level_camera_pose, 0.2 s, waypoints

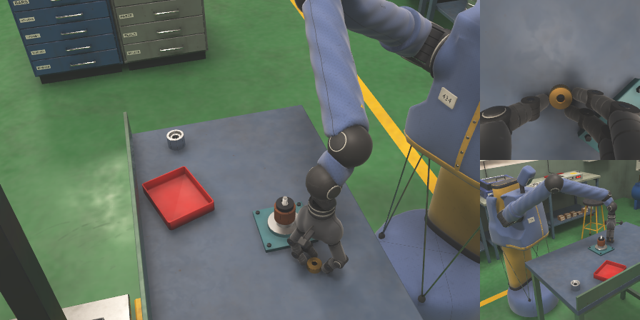R 141 1004 769, 0 100 0, -77 -1 64, 29, tips 0 -28 176, 15 28 178, -15 18 176. Base. Camera 1886, -3 66 75, 100 5 0
R535751442500600500423499564029t500500500i500500500m500500500 B500500500

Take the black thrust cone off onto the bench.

R535751442500600501423500564054t500486501i500512501m500521502
